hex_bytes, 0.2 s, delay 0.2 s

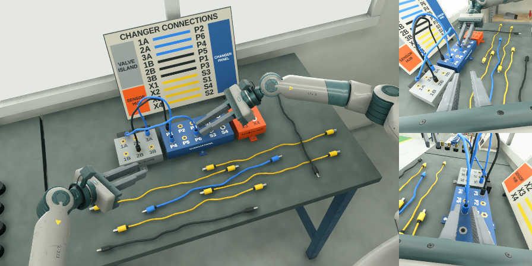R -26 983 768, -84 47 -26, -30 1 96, 24. L -206 913 564, 59 49 64, 74 0 -68, 24. Base. Camera 1053, -3 80 60, 100 4 0

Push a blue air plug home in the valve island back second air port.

80D7F462C80D7FE7F59B5800800800800800800CFF800800800
